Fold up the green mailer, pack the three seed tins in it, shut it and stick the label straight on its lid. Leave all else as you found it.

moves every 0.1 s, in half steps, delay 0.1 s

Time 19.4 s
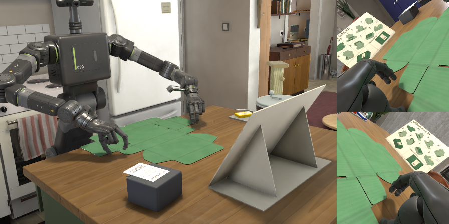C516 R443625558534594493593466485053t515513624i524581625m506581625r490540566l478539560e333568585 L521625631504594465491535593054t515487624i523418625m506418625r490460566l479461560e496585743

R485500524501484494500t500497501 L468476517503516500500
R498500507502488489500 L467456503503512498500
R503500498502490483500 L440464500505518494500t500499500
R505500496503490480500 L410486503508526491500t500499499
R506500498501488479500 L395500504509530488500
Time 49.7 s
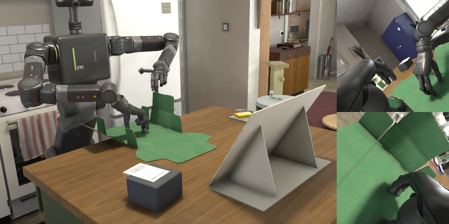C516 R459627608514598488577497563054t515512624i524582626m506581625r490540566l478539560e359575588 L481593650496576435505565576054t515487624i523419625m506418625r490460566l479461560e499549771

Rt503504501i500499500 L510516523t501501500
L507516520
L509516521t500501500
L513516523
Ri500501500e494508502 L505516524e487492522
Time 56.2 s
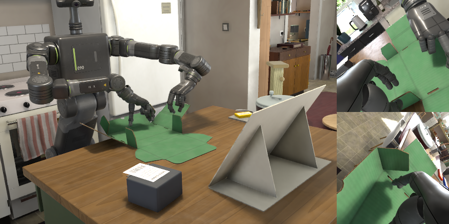C516 R462622629513598483575502566096t515487623i524603625m506606626r490540566l478539560e368573590 L502607616486599495575514564024t515472624i523434625m506432625r490460566l479461560e496556700

R500516500 L497530500t500498500r500500501
R502530499500502500500 L497524502t500497500i500506500m500505500
R503536498 L500514503t500497500i500506500m500505500
R503534498501502502500 Li500506500m500505500
R502522499500502500500 Lt500497501i500506500m500505500
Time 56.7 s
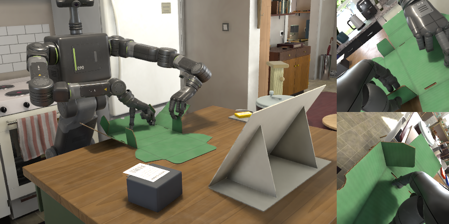C516 R463627629512598483576502565096t515487623i524603625m506606625r490540566l478539560e368575591 L503613616486599495576514564013t515468624i524442626m506439625r490460567l479461560e494560698

R497516500i500503499 Lt500497501i500506500m500505500
Ri500504499 Lt500496500i500505499m500505500
Lt500494500m500505500
Ri500503499 Lt500494500m500505500
Ri500503499 Lt500493498i499504499m500503499r500500499l500500499
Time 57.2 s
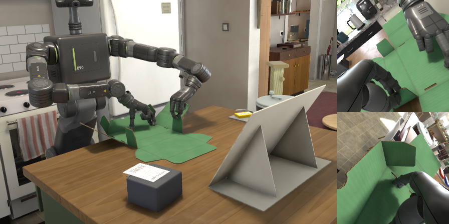C516 R463628629514598484576499565096t515487623i524605624m506606625r490540566l478539560e367576591 L502613616486599495576514564002t515464625i524448625m506447625r490460567l479461560e493560697

Lt502480492i497511496m500508495r500500497l500500498
Lt504468483i495518491m499514490l500500497
Lt504466481i495519490m499515490r500500497
Rm500501501 Lt504465481i494521490m498516490r500500497l501500497
Lm499515491r500500497
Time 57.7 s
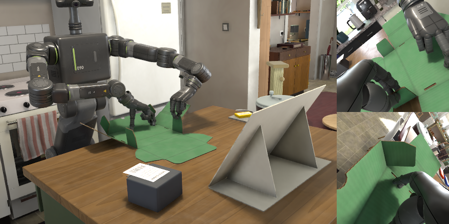C516 R463628629514598484576499565096t515487623i523607624m506606625r490540566l478539560e367576591 L502613616486599495576514564000t515461624i523449625m505449624r490460563l479461557e493560697

Ri501500500 L501498502t505466482r500500497l501499498
Lr500500497l500499498
hold
Ri500499500 Lr500499497l500500498
hold
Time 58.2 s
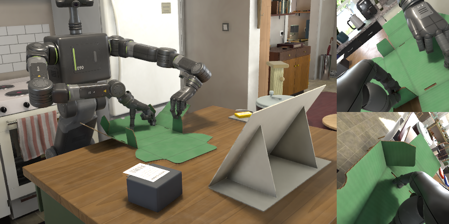C516 R463628629514598484576499565096t515487623i524607624m506606625r490540566l478539560e367576591 L503613616486599495576514564000t516461624i524450626m507449624r490460559l479460554e493560698

L494498509498500497500l500499498
L480492520492500493500
L468490534488498491500m498514492r499499499e542488589
L461496542487498490500e537486592
Ri500498501 L459504549486498488500
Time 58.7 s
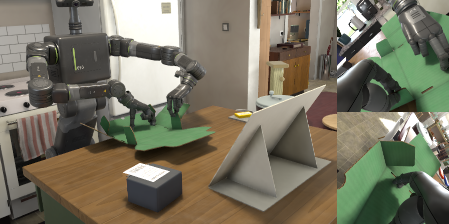C516 R463627629514598485576499565096t515487623i524607624m507606625r490540566l478539560e367576591 L499611620492599488576514564000t515461624i524450626m506449624r490459557l478459552e499559709

L456516548487498490500t506465481r500499499l500499499
L458522547487498490500
Rt500501500m498498501 L460534543488500491500
Rm498497501 L463544541490500493500
Ri499497500m498496501 L468554534491500492500t508466482i493521489m501513493r500499500
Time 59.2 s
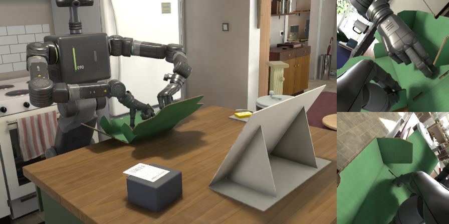C516 R463628629514598484576499565096t515487623i524606624m507609625r490540566l478539560e367576591 L490614630504596474576514564000t513461624i524449626m504449624r490458556l478458551e504559730

L475558527492498493500e500512533
Ri500496501m498495502 L483554518494500495500i493523488
R498502494i500495502 L493544508498500497500
R497474492i500493502m499495501 L498532501
R489446488498502501500t500508502i500488503m501493500
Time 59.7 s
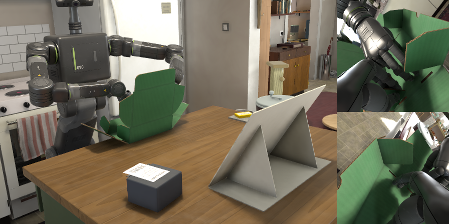C516 R462627629513598484576501565096t515488623i523604625m505606626r490540566l478539560e368576591 L485621635510594466576514563000t514460623i524448626m504448624r490457556l478458551e504562739

R468430481501502494500t500513502i501487501m501491499
R442434474503502490500t500514501i501489500m501490499 Li493524487m501515492
R423446465503504485500i500493499m501489499e401472472
R414460463505504484500i500492499m500488500e383476478
R410464461505504484500t500503498i500490499m500488500
